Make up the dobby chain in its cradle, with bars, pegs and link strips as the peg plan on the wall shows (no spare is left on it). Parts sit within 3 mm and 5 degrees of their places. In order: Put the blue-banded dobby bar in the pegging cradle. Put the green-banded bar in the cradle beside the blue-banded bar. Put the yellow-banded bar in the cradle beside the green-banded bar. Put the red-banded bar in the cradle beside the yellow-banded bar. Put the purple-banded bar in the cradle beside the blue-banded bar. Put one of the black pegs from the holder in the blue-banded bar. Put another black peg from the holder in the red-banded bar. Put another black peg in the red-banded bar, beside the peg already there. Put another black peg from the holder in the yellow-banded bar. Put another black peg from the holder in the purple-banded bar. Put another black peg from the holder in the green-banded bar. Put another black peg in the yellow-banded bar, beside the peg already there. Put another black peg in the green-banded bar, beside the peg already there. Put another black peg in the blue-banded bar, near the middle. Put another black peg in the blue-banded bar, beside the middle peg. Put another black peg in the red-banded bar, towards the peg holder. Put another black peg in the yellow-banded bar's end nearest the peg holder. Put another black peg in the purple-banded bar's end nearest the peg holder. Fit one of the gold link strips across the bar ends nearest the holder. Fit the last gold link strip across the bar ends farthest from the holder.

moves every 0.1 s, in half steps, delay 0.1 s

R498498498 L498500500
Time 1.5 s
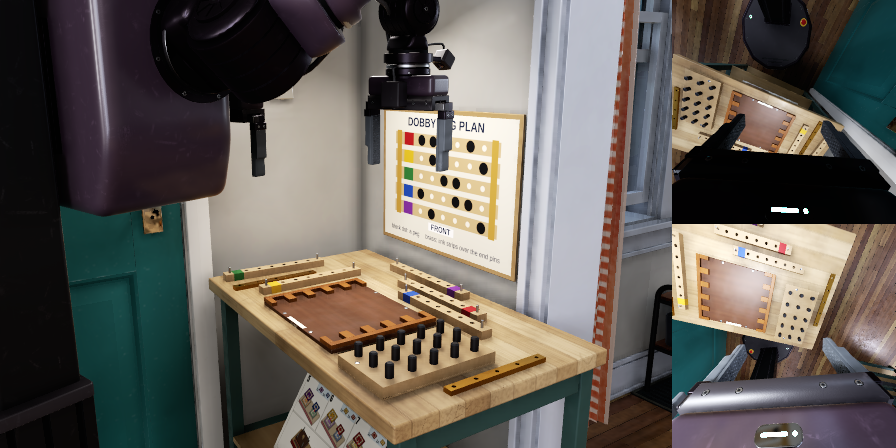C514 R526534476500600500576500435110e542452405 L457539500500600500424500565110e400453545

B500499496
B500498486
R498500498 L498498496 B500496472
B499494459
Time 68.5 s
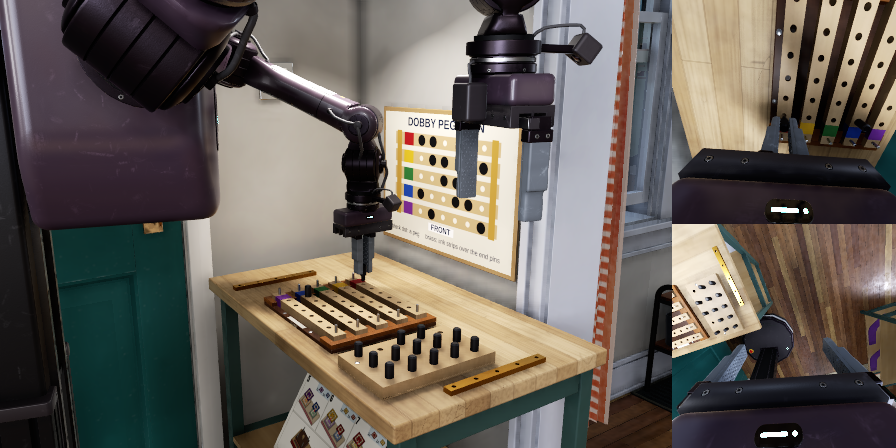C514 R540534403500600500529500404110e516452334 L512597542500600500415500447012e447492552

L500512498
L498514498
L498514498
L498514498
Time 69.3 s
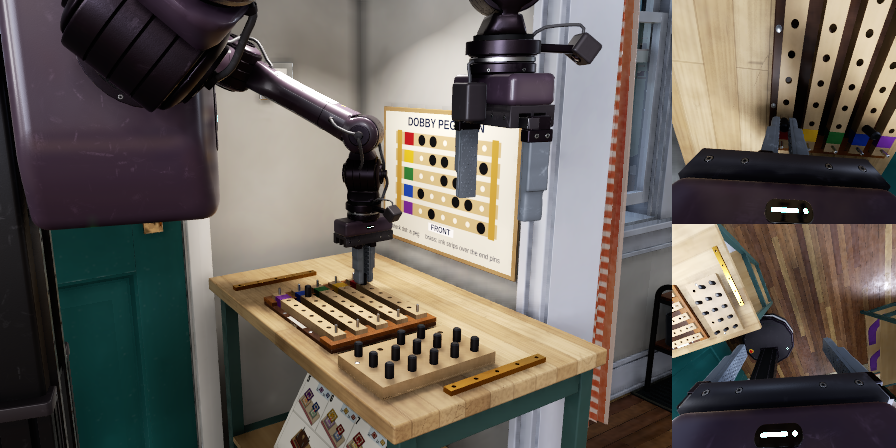C514 R540534403500600500529500404110e516452334 L512601542500600500415500447012e449494552

L498500500500500500511
hold
hold
hold
hold
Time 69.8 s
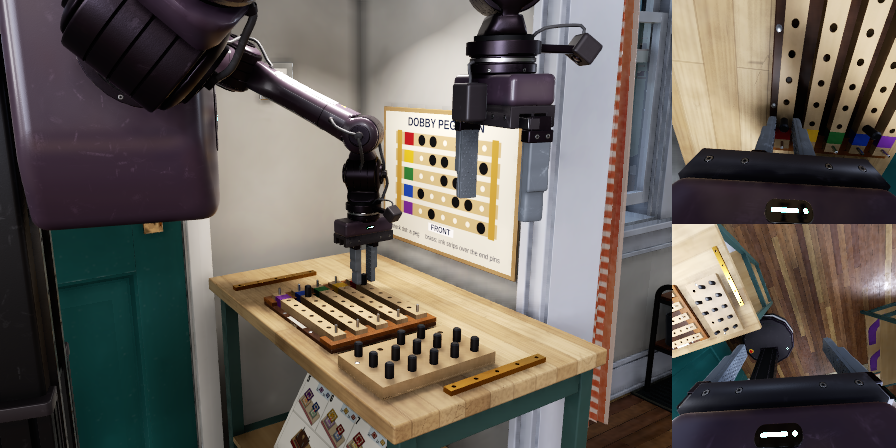C514 R540534403500600500529500404110e516452334 L512602542500600500415500447023e449494552

hold
L498486496
L498464496
L503456488
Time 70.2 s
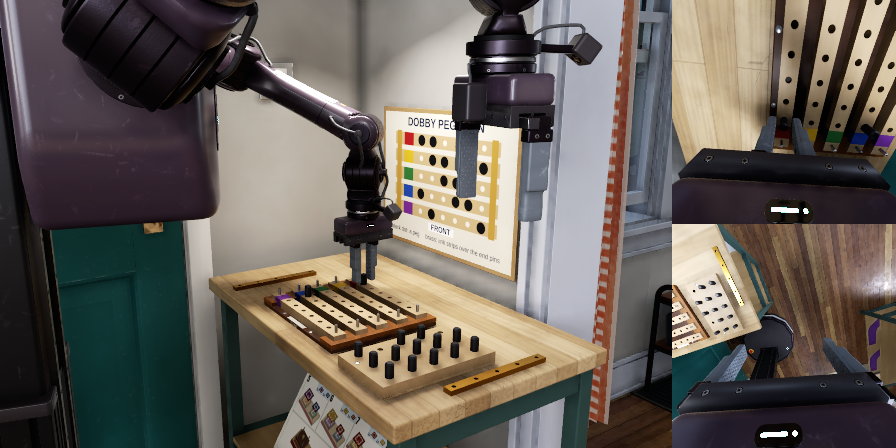C514 R540534403500600500529500404110e516452334 L512598542500600500415500447023e448493552

L511466473e514484497
L520480454
L534490433
L542498416
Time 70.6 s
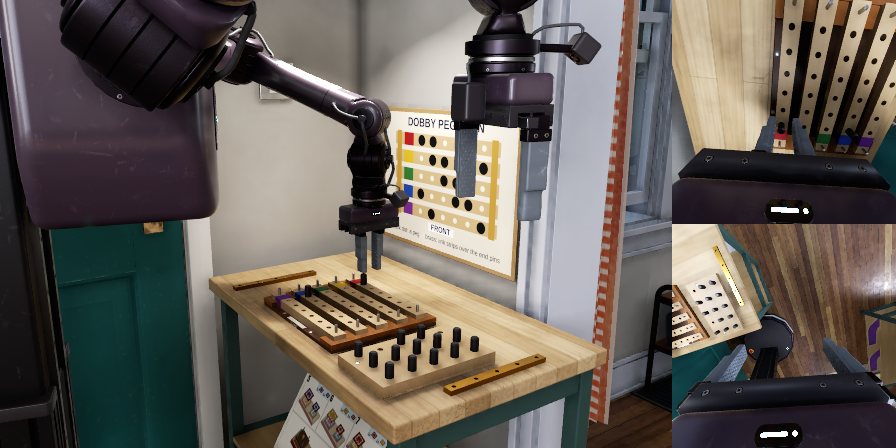C514 R540534403500600500529500404110e516451334 L517593532500600500415500447023e454491550

L545500406
L547498402
L545498402
L545498402e577504451
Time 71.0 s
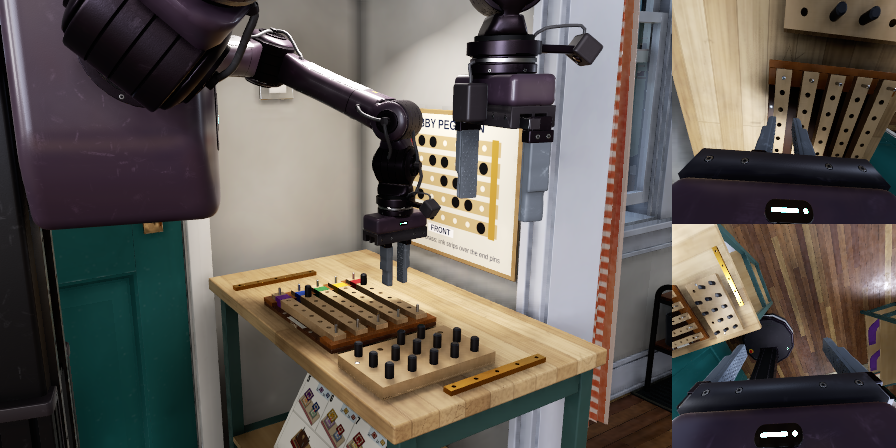C514 R540534403500600500529500404110e516451334 L528594511500600500415500447023e470492543

L547498404e575504445
L547498404e572508438
L547496404
L543504410
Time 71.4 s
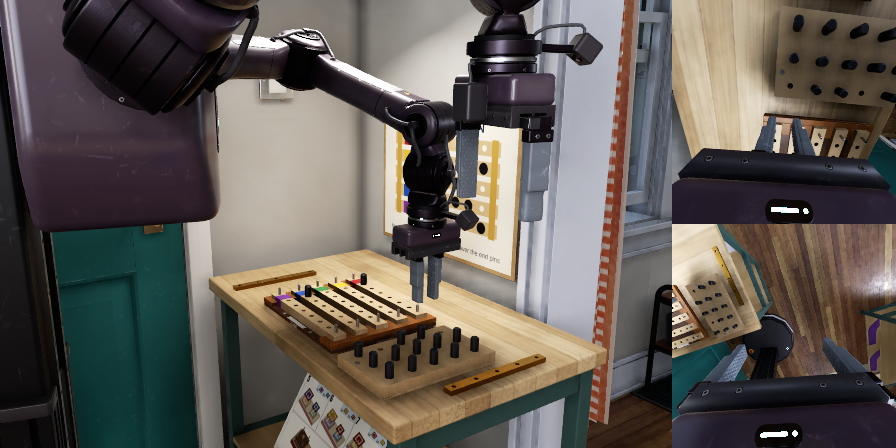C514 R540534403500600500529500404110e516451334 L540593489500600500415500447023e486494530

L535514423
L527514442498500498500
L517508463
L508500483
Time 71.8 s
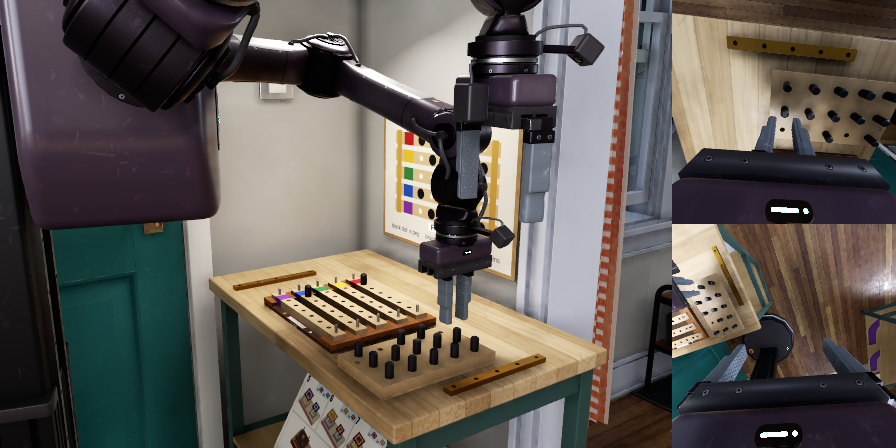C514 R541534403500600500529500404110e516451334 L546596476500600500415500447023e494497519

L501498494
hold
hold
hold
hold
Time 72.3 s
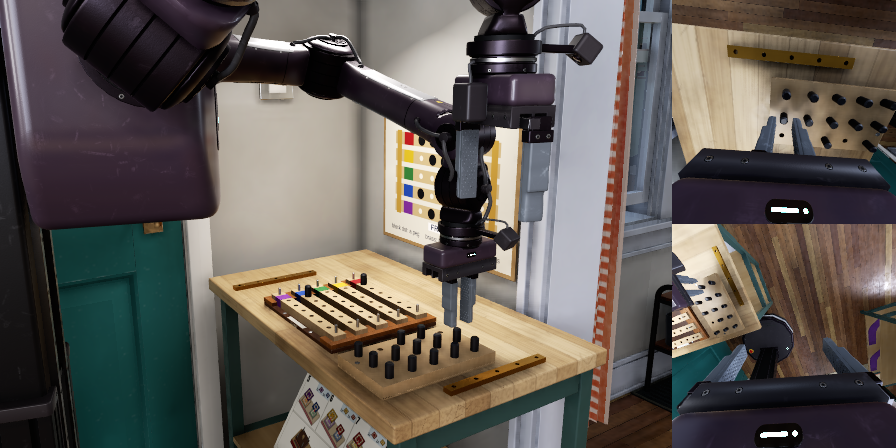C514 R540534403500600500529500404110e516451334 L547596475501600500415500447023e494497519

hold
L496500504
hold
hold
hold
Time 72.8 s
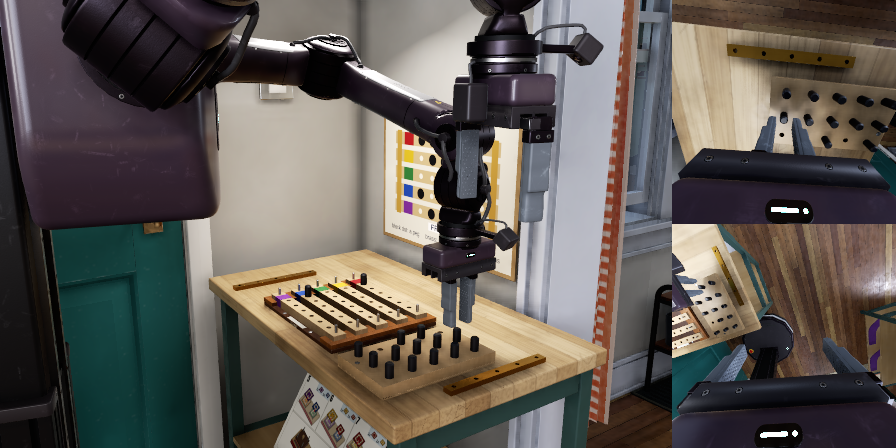C514 R540534403500600500529500404110e516451334 L547596475501600500415500447023e494497519

L498514502
L498528502
L498528500
L498518500
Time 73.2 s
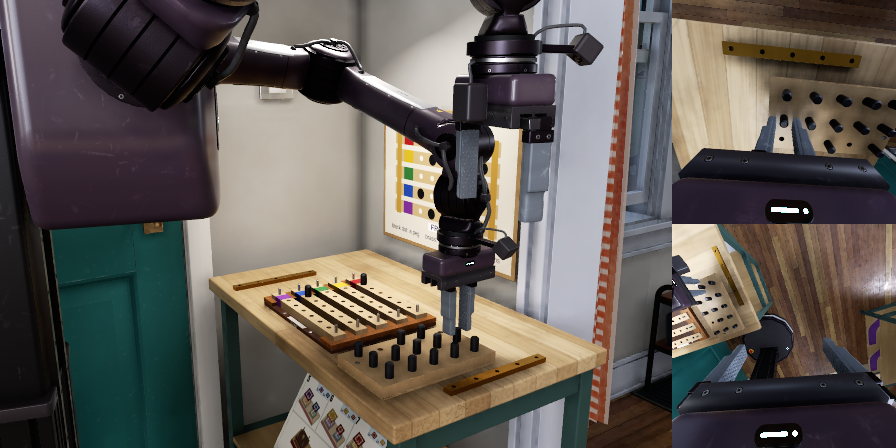C514 R540534403500600500529500404110e516451334 L547601475500600500415500447023e495499518

L496510502
hold
hold
L498498500500500500484
hold
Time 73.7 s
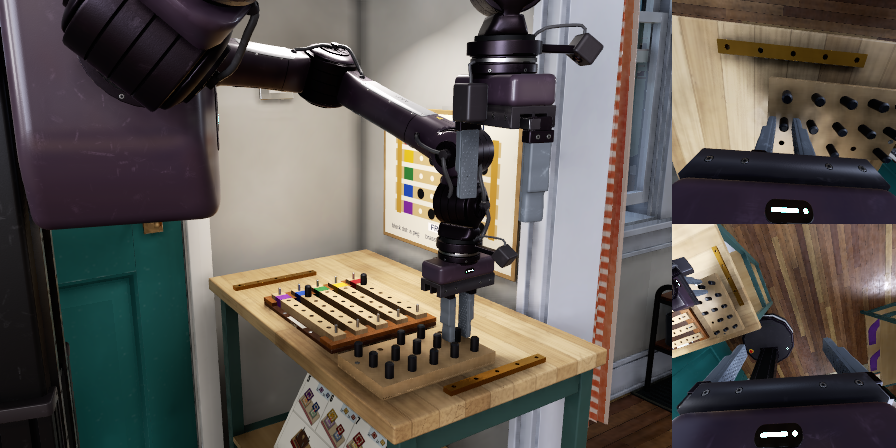C514 R540534403500600500529500404110e516451334 L547603476500600500415500447023e495500518

hold
hold
hold
hold
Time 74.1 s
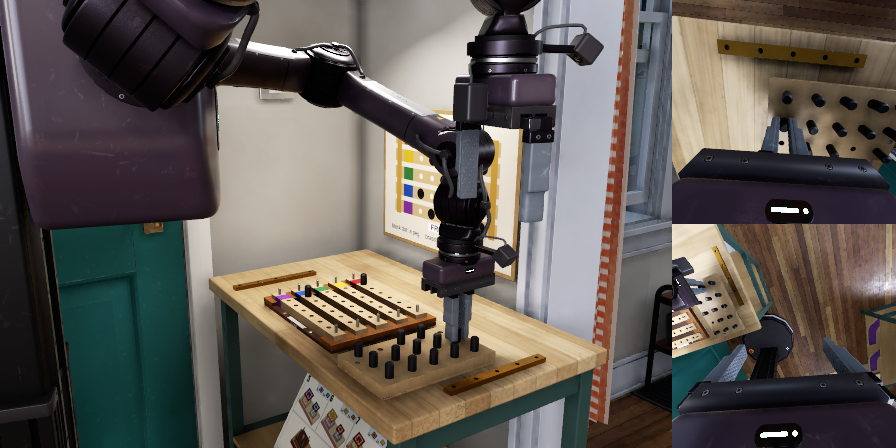C514 R540534403500600500529500404110e516451334 L547602475500600500415500447012e495500518

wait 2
L498476500
L496452504
L491444515
L483450529
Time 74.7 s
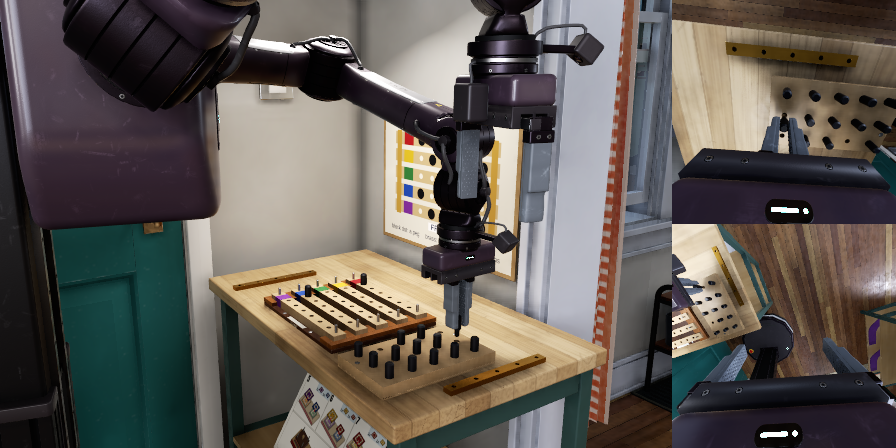C514 R540534403500600500529500404110e516451334 L546594477501600500415501447012e493496521

L471470550
L461490571
L456500586
L451500594
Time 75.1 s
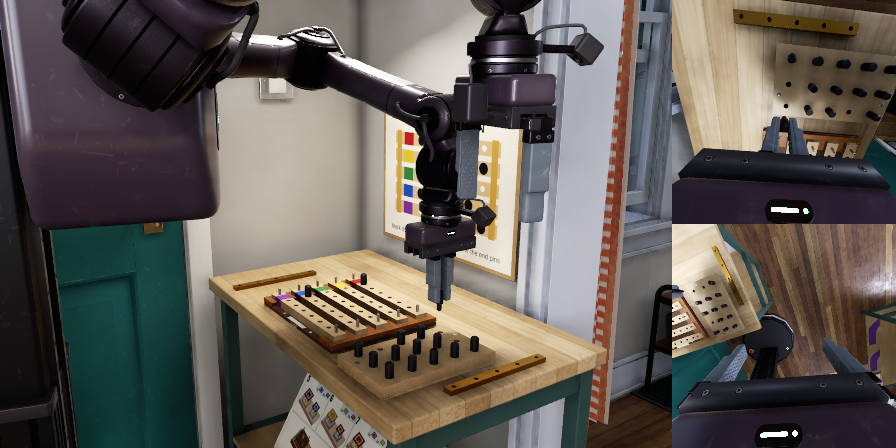C514 R540534403500600500529500404110e516451334 L539591491501600500415500447012e484493532

L449498598
L449498598e433486550
L449500596
L449498594
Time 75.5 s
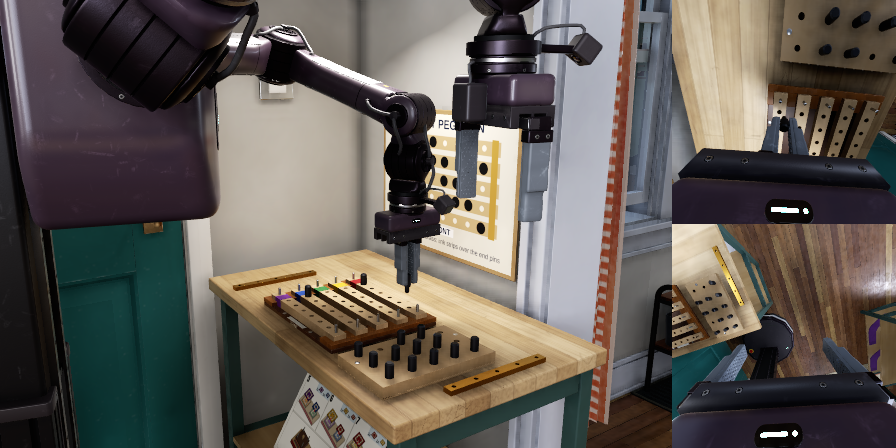C514 R540534403500600500529500404110e516452334 L528591513501600499415500448012e467490544

L451498592
L456500586
L463506571
L473514550
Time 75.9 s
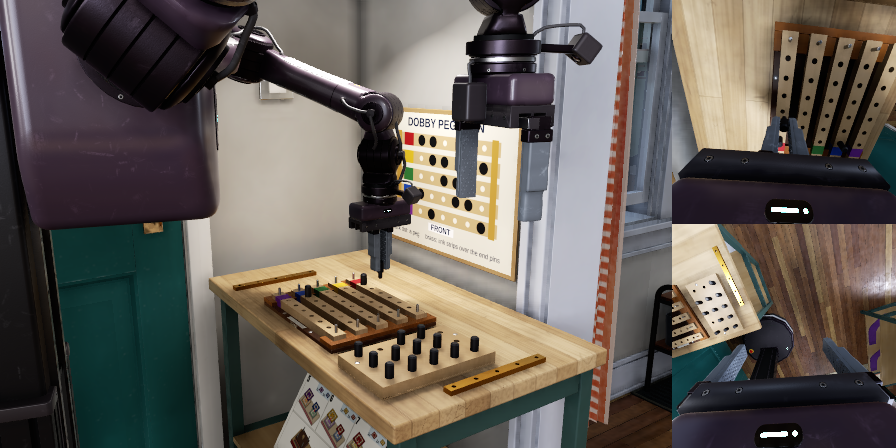C514 R540534403500600500529500404110e516452334 L518591532501600499415500447012e453490551

L483524527
L493530509
L498518502
L498504500
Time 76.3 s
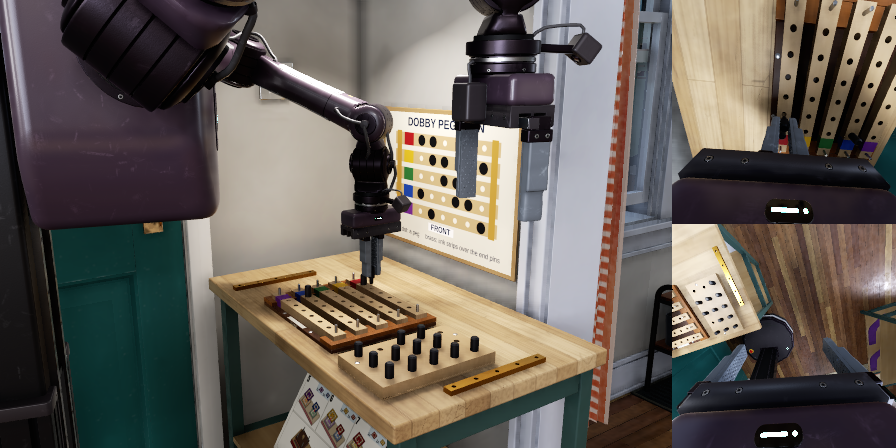C514 R540534403500600500529500404110e516451334 L516597536500600500415500448012e452492551

hold
hold
hold
hold
L500498496
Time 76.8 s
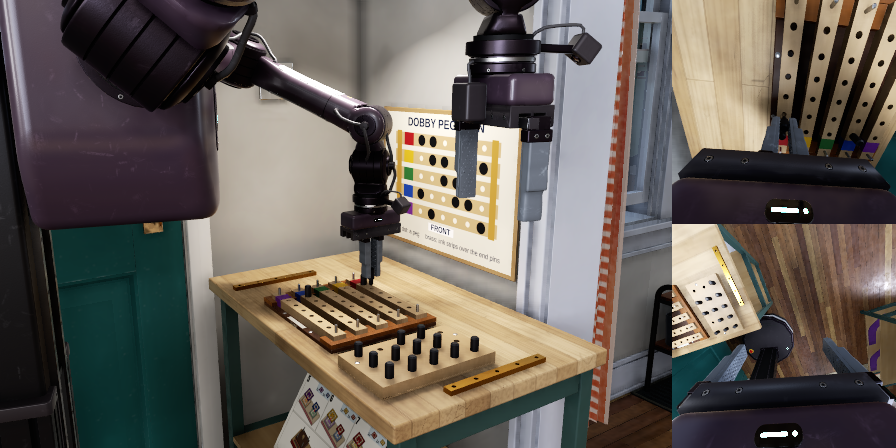C514 R540534403500600500529500404110e516451334 L516597536500600500415500447012e452492551

L501498494
hold
hold
hold
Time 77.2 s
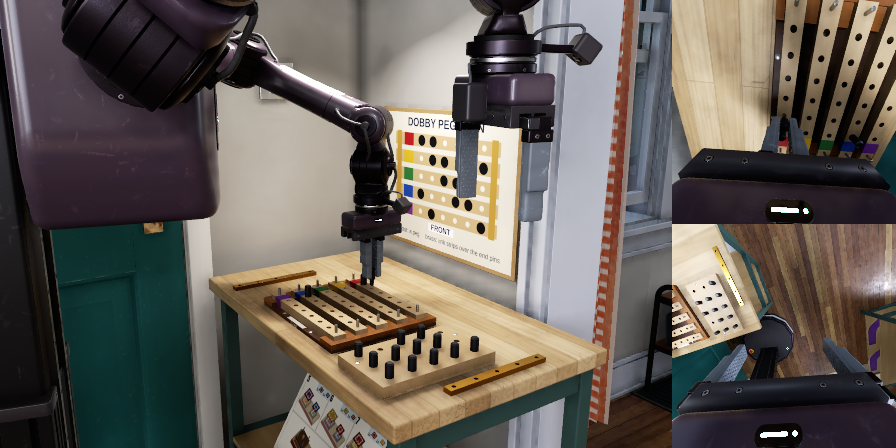C514 R540534403500600500529500404110e516451334 L516597535500600500415500447012e452492551

L498502500
L498508500
L498512498
L498512498
L498516498
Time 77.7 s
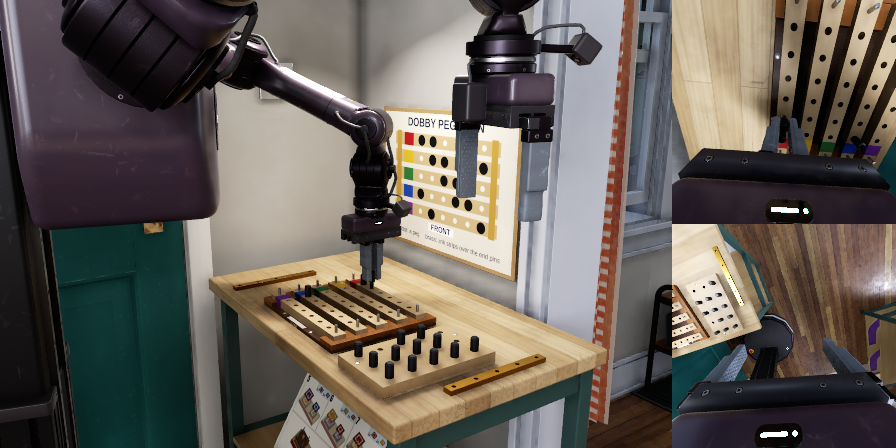C514 R540534403500600500529500404110e516451334 L516599535500600500415500447012e453493551

L498516498
L498510498
hold
hold
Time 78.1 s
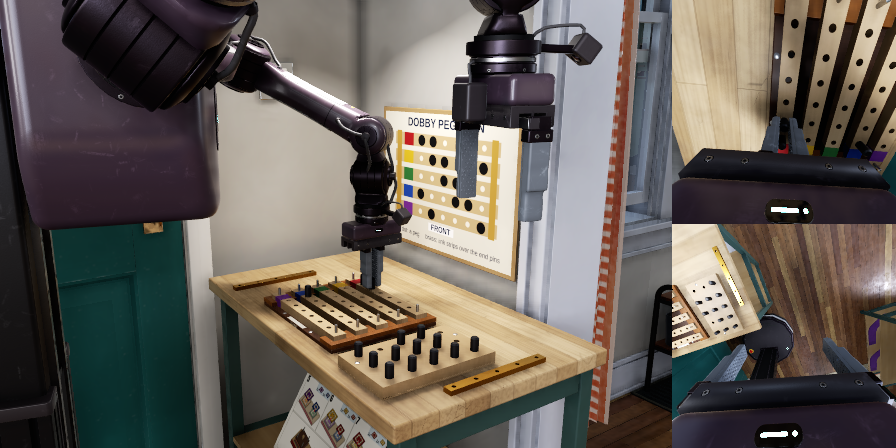C514 R540534403500600500529500404110e516451334 L516602535501600500415500448012e454494550

L498500500500500500511
hold
hold
hold
L498486498
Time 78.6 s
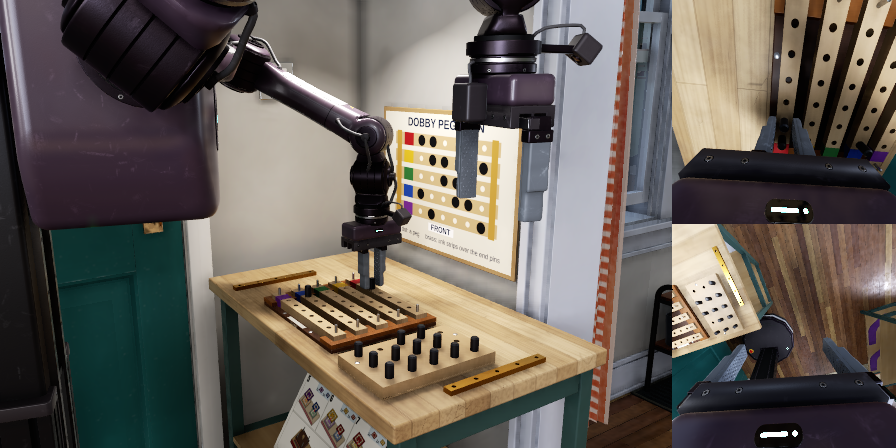C514 R540534403500600500529500404110e516452334 L516602535500600500415500448023e454494550

L498466496
L501458488
L504464474
L512476455e527486492
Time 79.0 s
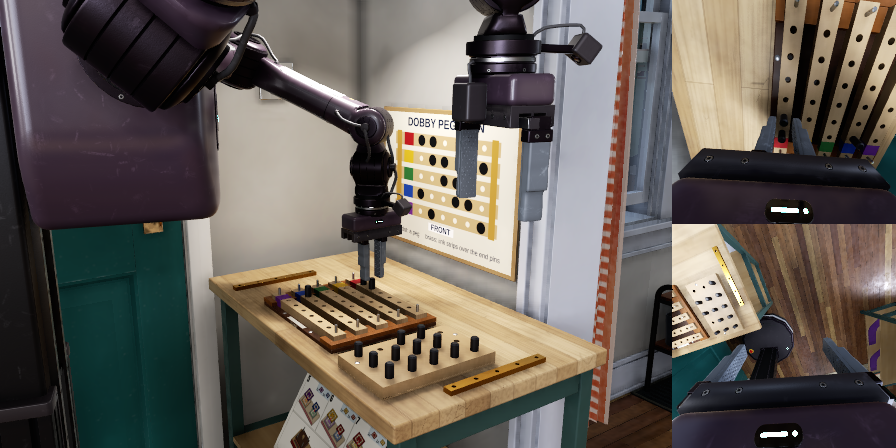C514 R540534403500600500529500404110e516451334 L517595534501600500415500447023e452492551

L518490433
L524498416
L525500404
L525498400
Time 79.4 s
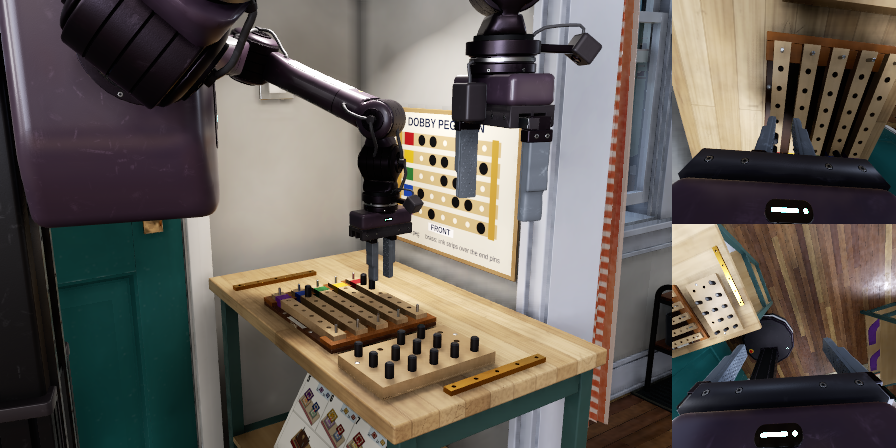C514 R540534403500600500529500404110e516451334 L521594518500600500415500447023e463492547

L526498398
L525498400
L527498400
L527504408e563506448
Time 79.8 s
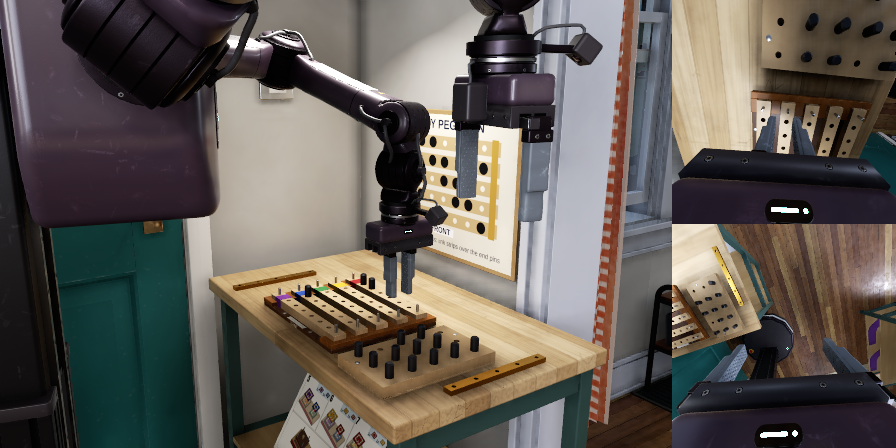C514 R540534403500600500529500404110e516451334 L528593496500600500415500447023e478494537

L521514422
L514514441
L508506463
L504500482
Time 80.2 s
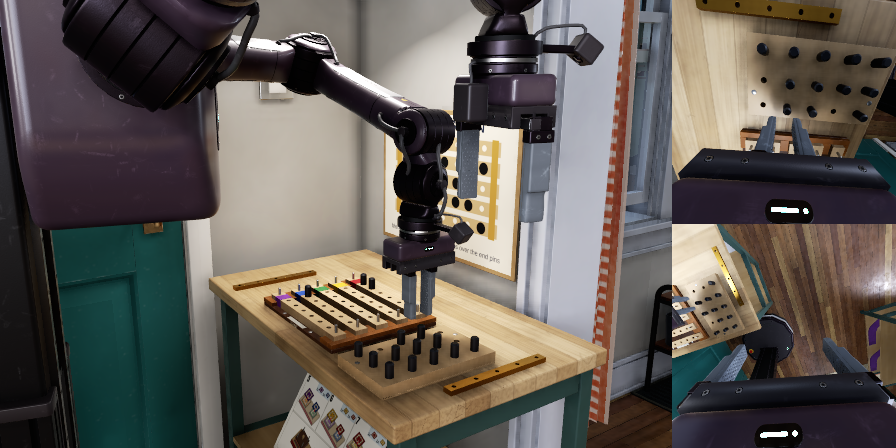C514 R541534403500600500529500404110e516451334 L533596480500600500415500447023e487496529

hold
hold
hold
hold
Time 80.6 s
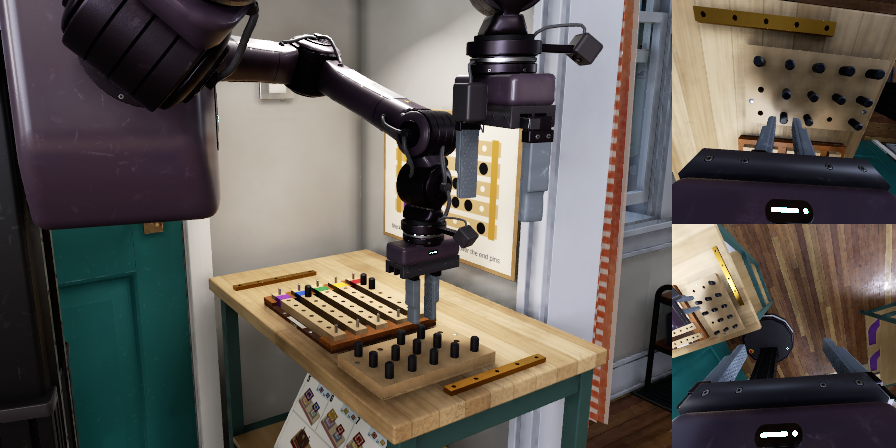C514 R540534403500600500529500404110e516451334 L533596479500600500415500447023e487496528

hold
hold
L496500502
hold
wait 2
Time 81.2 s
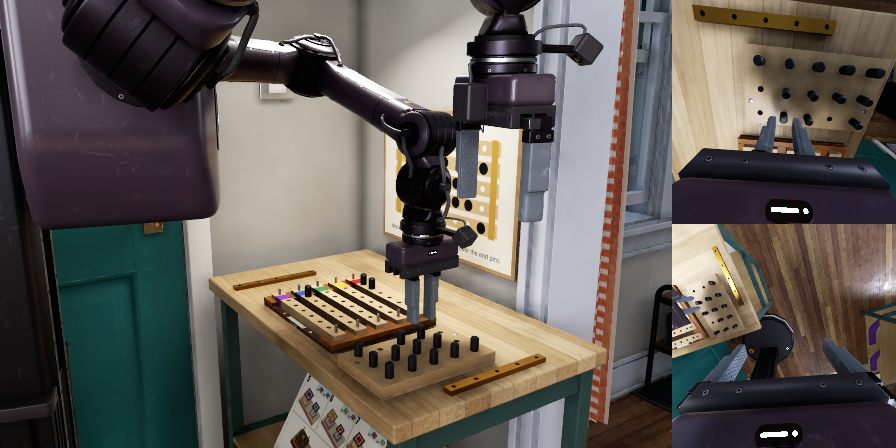C514 R540534403500600500529500404110e516451334 L533596479500600500415500448023e487496528

L498514502
L498528502
L498528500
L498520500
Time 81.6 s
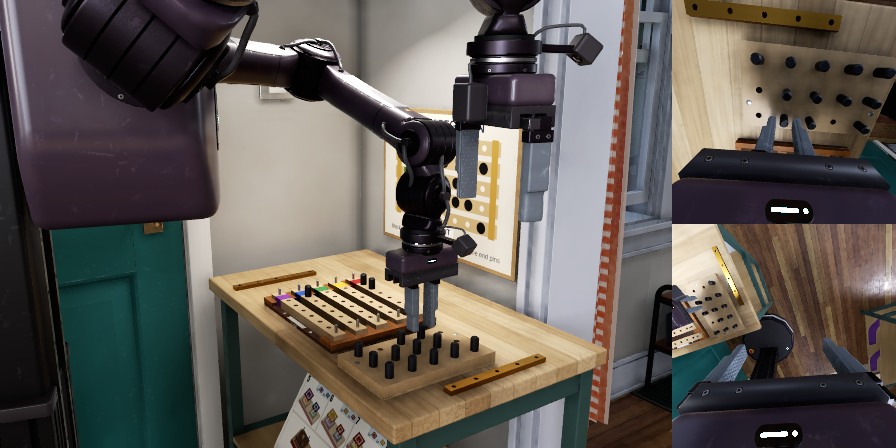C514 R540534403500600500529500404110e516451334 L533601479500600500415500447023e488499528

L498510500
hold
hold
L498498500500500500483
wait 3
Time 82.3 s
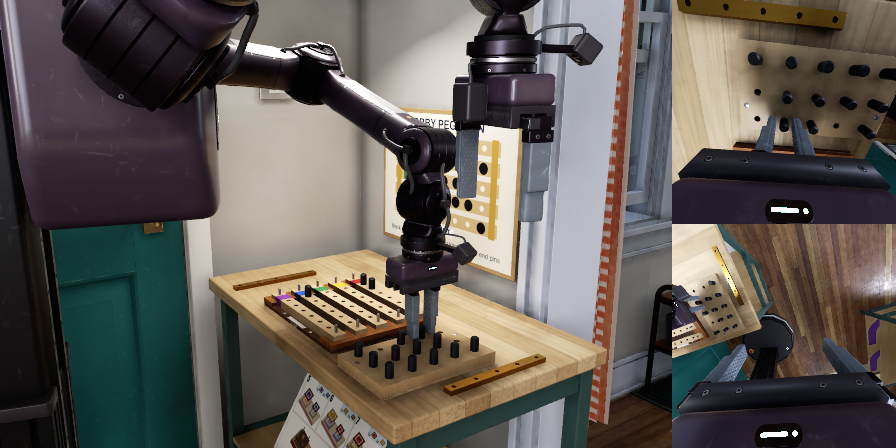C514 R540534403500600500529500404110e516451334 L533602479500600500415500447023e488499527

hold
hold
hold
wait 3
L498476500
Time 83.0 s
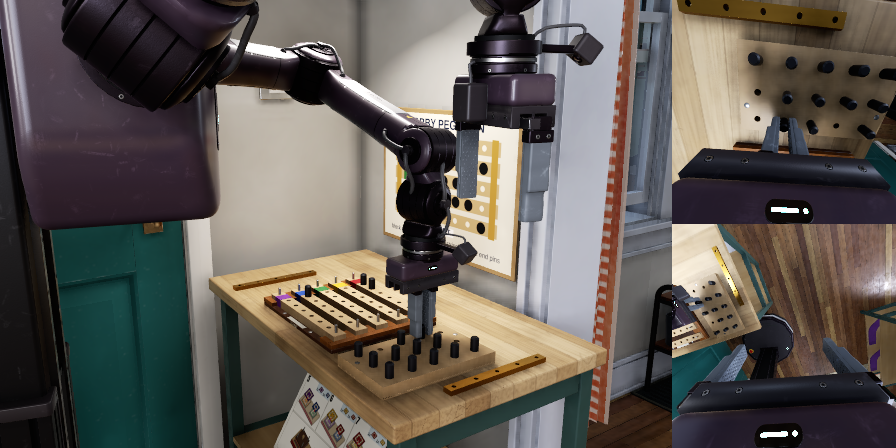C514 R540534403500600500529500404110e516451334 L533602479500600500415500447012e488499527

L496452504
L491444515
L483450529
L471470552
